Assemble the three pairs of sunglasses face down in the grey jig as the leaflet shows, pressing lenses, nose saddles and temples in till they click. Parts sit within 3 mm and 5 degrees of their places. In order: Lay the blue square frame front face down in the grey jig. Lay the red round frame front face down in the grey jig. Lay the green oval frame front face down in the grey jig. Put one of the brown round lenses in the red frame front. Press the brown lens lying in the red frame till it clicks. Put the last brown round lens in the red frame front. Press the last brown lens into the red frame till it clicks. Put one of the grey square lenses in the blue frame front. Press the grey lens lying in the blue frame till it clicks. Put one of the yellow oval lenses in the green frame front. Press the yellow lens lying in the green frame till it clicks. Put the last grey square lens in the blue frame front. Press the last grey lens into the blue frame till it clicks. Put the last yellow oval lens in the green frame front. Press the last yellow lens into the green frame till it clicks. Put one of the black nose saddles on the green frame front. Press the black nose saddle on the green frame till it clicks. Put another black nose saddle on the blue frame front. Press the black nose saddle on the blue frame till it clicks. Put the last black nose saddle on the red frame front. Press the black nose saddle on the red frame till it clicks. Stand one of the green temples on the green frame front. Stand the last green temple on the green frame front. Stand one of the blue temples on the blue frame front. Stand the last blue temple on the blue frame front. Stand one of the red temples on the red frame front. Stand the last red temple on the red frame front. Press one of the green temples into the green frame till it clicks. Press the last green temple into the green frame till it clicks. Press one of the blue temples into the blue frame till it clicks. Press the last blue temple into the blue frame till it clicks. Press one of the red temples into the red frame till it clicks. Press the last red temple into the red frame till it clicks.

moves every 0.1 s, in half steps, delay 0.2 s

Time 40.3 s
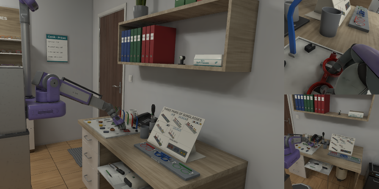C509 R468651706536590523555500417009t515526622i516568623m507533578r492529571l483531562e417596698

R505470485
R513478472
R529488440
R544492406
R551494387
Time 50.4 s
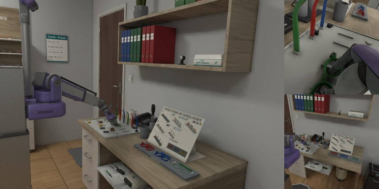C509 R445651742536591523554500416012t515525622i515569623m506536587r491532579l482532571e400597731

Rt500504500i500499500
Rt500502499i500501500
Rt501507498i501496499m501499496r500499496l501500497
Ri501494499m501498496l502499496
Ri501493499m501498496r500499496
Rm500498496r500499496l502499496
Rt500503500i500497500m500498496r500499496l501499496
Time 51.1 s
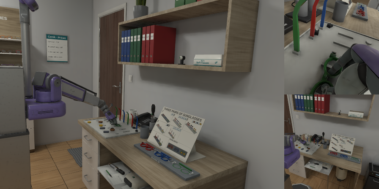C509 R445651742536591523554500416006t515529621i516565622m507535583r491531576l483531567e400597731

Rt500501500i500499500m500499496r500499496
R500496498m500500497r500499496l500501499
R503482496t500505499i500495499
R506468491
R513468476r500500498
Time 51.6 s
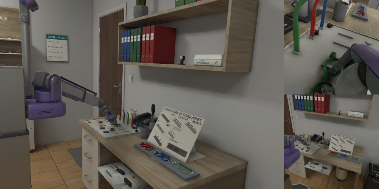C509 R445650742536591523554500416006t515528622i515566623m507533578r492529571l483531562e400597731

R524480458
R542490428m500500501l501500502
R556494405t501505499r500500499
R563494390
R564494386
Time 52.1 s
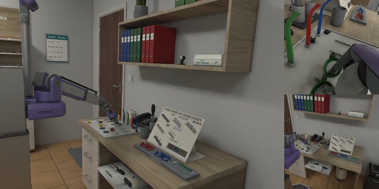C509 R451646733535591523554500416005t515529622i515565622m507534578r492529570l483531562e406592719

R563496388t501506498i501495499m500500499l500500501
R563496388t501507498i501494499m500500498r500500497l501500500
R565494388t501508498i501493499m500500497l501500499
R565494388i501491499m500499496r500499496l501500498
R565496388498502498500t500509498i501490498m500499496r500499496l501500497
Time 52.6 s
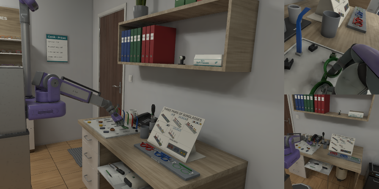C509 R467645706535591524554501416005t515530622i516565623m507534577r492529570l483531562e418591695

R563496390m500499496r500499496
R565496388t501510497m500500497r500500496l500500498
R565496388m500500497
R565496388
R563496390r500500497l501500499
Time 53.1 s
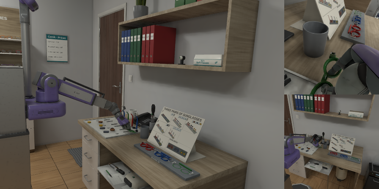C509 R483644679536591523554500416004t515529622i515564622m507533572r492528566l483531558e430590673

R565494388
R565494388
R565496388
R565496388
R565496388
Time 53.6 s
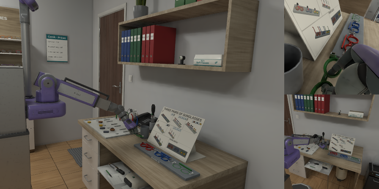C509 R498643652535591523554500416004t515530622i515564622m507533570r493528564l483531556e443589651

R565496390
R565496388
R567496388
R565494390
R565494390
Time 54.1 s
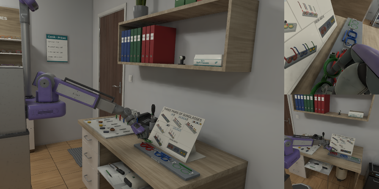C509 R514643625535591523554500416004t515530622i515564622m507533570r493528564l483531556e457589629

R565496388
R567496388
R567496390
R565494390
R565494388500502498500
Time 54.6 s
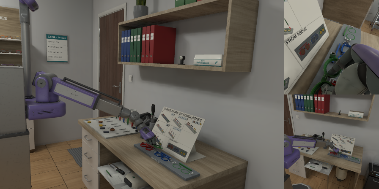C509 R530642599535591523554500416004t515530622i515564623m507533570r493528564l483531556e472589606

R565496388
R565496390498502500500
R565496392498502500500
R563498390
R559502387
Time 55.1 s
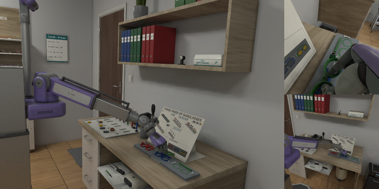C509 R545641572536591523553500415004t515530622i515564622m507533570r493528564l483531556e488590584

R555506386
R549510389
R537512409
R522512433
R510506465
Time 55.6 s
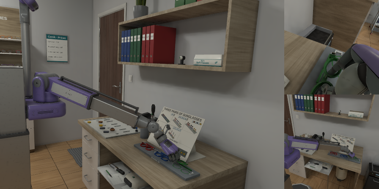C509 R559643545536591523553500415004t515530622i515564623m507533570r493528564l483531556e501593560

R503502486t502507498i501494499r499501499l500500501
Rt501504499i500496500m500500503r499501501l500500503
Rm500500505r499501503l500500505
Rm500500506r500501503l501500505
Rm500501504r500500503l501501504
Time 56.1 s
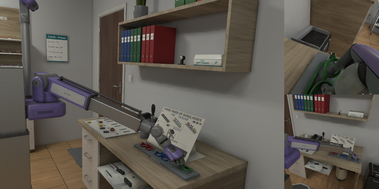C509 R561645538536591522553500415005t515529622i515565623m507533572r492529565l483531558e503594556

R500496502
R497496504
R497496504
Rm500500501l500500502
hold
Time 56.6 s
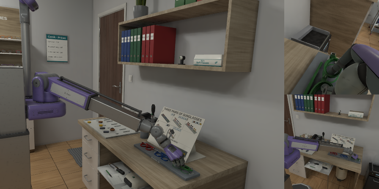C509 R561645538536591522553500415005t515529622i515565623m507534577r492529570l483531562e503594557

hold
R498510500498498500500
R498520500498496498500
R498518500
hold
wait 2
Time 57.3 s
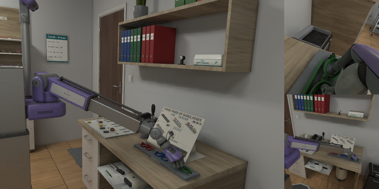C509 R561648538536590522554499416005t515529622i515565623m507534578r492529570l483531563e502597556

R498498502t500503500i500498500r500501500
R498500502t500501500i500501500r500500501l500500501
Rt500499500r500500499l500500499
R498500500r500500499l500500499
Rt500498500i500501500r500500499
R498496500
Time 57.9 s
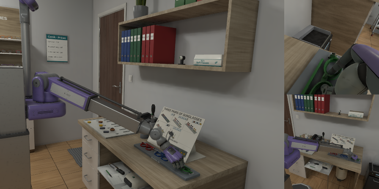C509 R561648538537590522554499416007t515528622i515566623m507534578r492529570l482531562e502597556

R500486502t500494500i500505500l500500501
R500474502i500505500m500501503r500501503l500500502
R500468502t500497500m500501505
R498470500m499502507r499502504l500501502
R498480500m499502506r499501505l500501506
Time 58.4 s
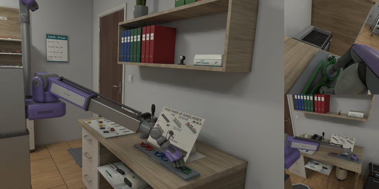C509 R561646539536590522554499416015t516523622i515571623m507534579r492530572l482531563e502594556

R498490500l500501506
Rl500501502
Rr500500501l500501502
hold
R492498513500496502500t500499500i500501500
R476496532498488502500t500496500i500505500
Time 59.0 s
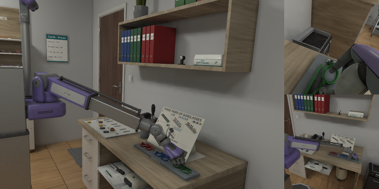C509 R561643538536590522554499416016t516523622i515572623m506536586r491531578l482532569e502592556

R457496557497478504500t500493500i500508500
R440496581497470506500l500500501
R432496595497464506500
R426494602495462505500
R424494602495462505500
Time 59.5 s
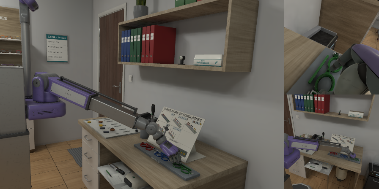C509 R552642550530592525567499425026t515517622i515579623m506536586r491531578l482533570e491590565

R424496604495462505500
R426498604495462505500
R426498604495462505500
R426496604495460505500
R426496604495460503500
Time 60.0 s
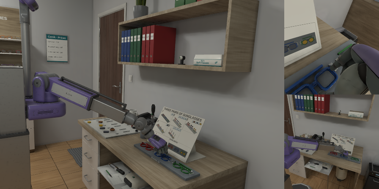C509 R534642575518594528586498449027t515516622i515580623m506536586r491531578l482532570e474588579

R426496604495460503500
R426496604493458503500
R426498606493458503500
R428498607493458503500
R428498607493456503500
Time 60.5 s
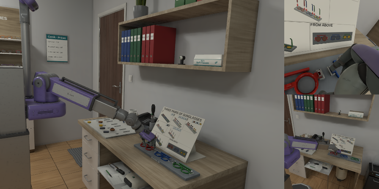C509 R516641600507596526598499480027t515516622i515580623m506536586r491531578l482532570e460586594

R428498607494456501500
R428498607494456501500
R426498606492456499500
R426498606492456499500
R425500608494456499500
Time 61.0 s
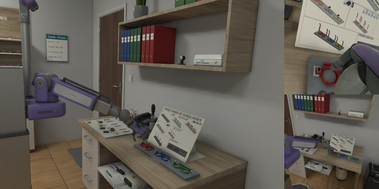C509 R498641625498598520599499516027t515516622i515580623m506536586r491531578l482532570e448584609

R425500608494456499500
R426498606494456499500
R426498606494456497500
R426498606494456497500
R425498608494456497500
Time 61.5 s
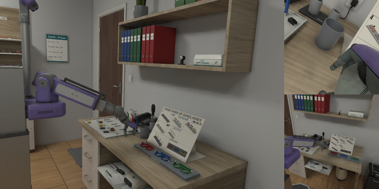C509 R480641651494599511587500550027t515516622i515580623m506536586r491531578l482532570e437582626

R425498608495456495500
R426498606497456495500
R424500606497456495500
R426500604497456495500
R426500604497458493500
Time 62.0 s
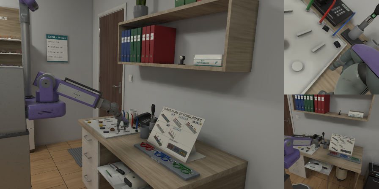C509 R462641676496600503563500577027t515516622i515580623m506536586r491531578l482532570e427581644

R434498592499462494500
R448498572499470496500
R467498545500480498500
hold
hold
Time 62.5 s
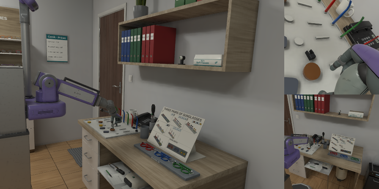C509 R447641697500600499537501593027t515516622i515580623m506536586r491531578l482532570e420581659

hold
hold
hold
R500500498
hold
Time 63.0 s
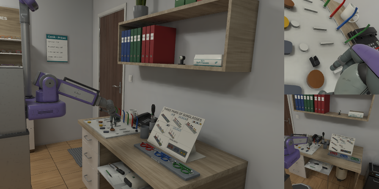C509 R446641699500600500535500594027t515516622i515580623m506536586r491531578l482532570e420581659

R501500496
hold
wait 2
R491514506500508500500
R483530513500514500500
R481540513500514500500
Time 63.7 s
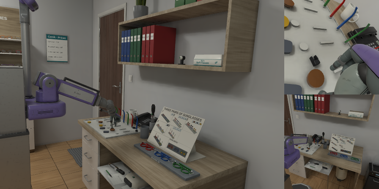C509 R446642699500600500535500594027t515516622i515580623m506536586r491531578l482532570e420582659

R488536508500508500500
R494524501
hold
hold
hold
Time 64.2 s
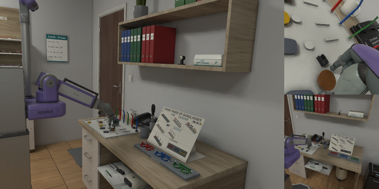C509 R443649701500600500542500591027t515516622i515580623m506536586r491531578l482532570e416588661

Rt500505500i500502500
Rt500506500i499500500
hold
Rt500504500
hold
Rt499503500
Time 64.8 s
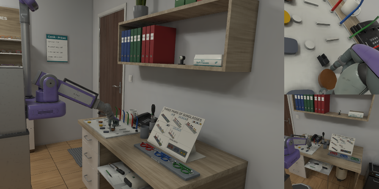C509 R443649701500600500542500591021t516522622i515580623m506536586r491531578l482532570e416588661

Rt499504500i500505500
Rt500504500
Rt500504500
Rt500504500
Rt500504500
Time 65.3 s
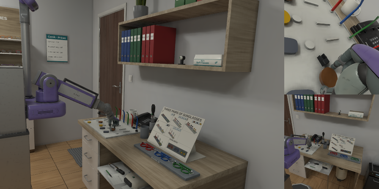C509 R443649701500600500542500591018t515527622i515584623m506536586r491531578l482532570e416588661

Rt500504500
Rt500504499
Ri500496500r500500499
Rt501507497i501490500m500498496r500499496l501499497
Ri501489500l502499496
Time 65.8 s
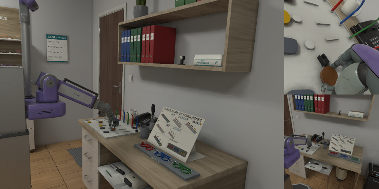C509 R443649701500600500542500591015t515531622i515585623m506536586r491531578l482532570e416588661

Rt501510497i501489500m500498496r500499496
Rm501498496r500499496l502500496
Rm501499496r500499496l501499496
Rm500499496r500499496l501499496
Rm500499496r500499496l501499496
R500496500m500499496r500499496l501500496
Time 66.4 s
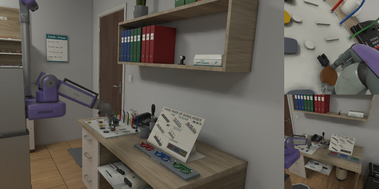C509 R443649701500600500542500591012t515530622i515582623m507533579r492530572l483531563e416588661

R502482498m500499496r500499496
R505468495m500499496r500499496
R513468484500502500500m500500496r500500496l500501498
R523478472500504500500
R548486448500508500500
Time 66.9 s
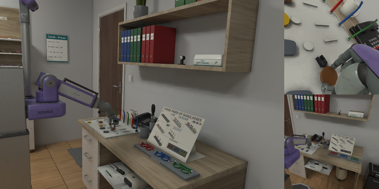C509 R443646701500600500542500591012t515530622i515582623m507532573r492528567l484530558e417584660

R571488426500512500500m500500498r500500497
R583488412500514500500
R586488408500514500500
R584488406500516500500
R585490404498516500500
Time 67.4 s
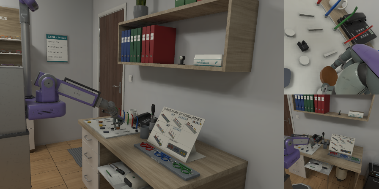C509 R458642686500600500550500587012t515530622i515582623m507532570r492528564l483531556e428582648

R583490401498516500500
R581492401498518498500
R577494400498520498500
R576494398498522500500
R574496396498522500500
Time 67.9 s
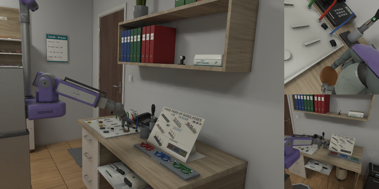C509 R477640662500600500561500579012t515530622i515582623m507532570r492528564l483531556e442581631

R572496393498524500500
R572498393498524498500
R572500395498524498500
R570504397498522500500
R565510402498522500500
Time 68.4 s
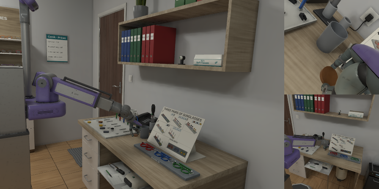C509 R495640637500600500575500566012t515530622i515582623m507532570r492528564l483531556e455581613

R549516422498518500500
R532522447498512500500
R515516472
R506506491498502498500
hold
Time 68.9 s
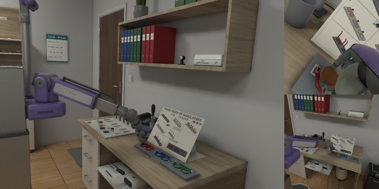C509 R507643619499600500583501555012t515530622i515582623m507532570r492528564l483531556e463585601

hold
hold
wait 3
R498498502
hold
hold
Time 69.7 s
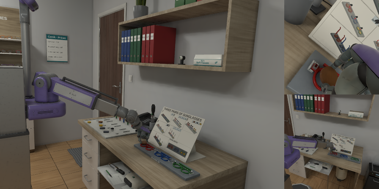C509 R508644618500600499584500555012t515530622i515582623m507532570r492528564l483531556e463585601

hold
R498510500
R496520499
hold
R498506500
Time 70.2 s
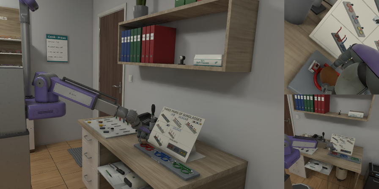C509 R507646618500600499584500555012t515530622i515582623m507532570r492528564l483531556e463587602

hold
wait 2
Rt501505499i500495500r500500499
R500500500t500499500i500499500r500500501
Ri500501500r499500500
R500502500r500500499
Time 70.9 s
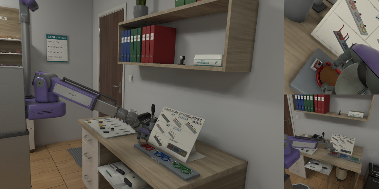C509 R507647618500600499584500555013t516530622i515583623m507532570r492528564l483531556e463588602

Rt500500499i500501500r500500499
R498496500t500499500i500501500
R500486500t500494500i500505500m500500501r500500501l500500501
R502478500t500487500i500506499m500501508r500501506l499500502
R509480506t500482500i500507499m500501511l499500507
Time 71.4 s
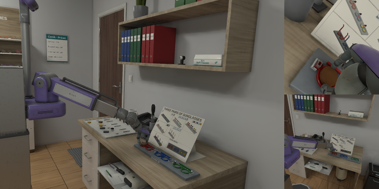C509 R507646618500600499584500555017t515527622i515586623m507532570r492528565l483531556e463587602

R516486511i500503499m500502511r499502509l500500510
R527494519i500501500m499503509r499502507l500501507
R536498525i500498500r500501503l500501504
R538500525i500497501m500502504r500501503l500501502
R533502520i500497501m500501502l500501505
